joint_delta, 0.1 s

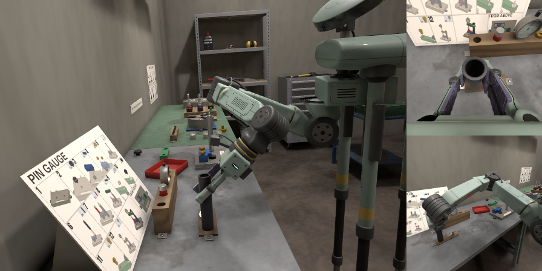R joints 0 114 -87 120 -109 100 113, 585 379 108, 71 6 -71, 9 -100 1, 31. Torso joints 608. Base. Camera 448 1100 446, 17 -95 -25, -99 -16 -7

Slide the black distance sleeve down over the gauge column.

R503503508498505501496489 B500500500
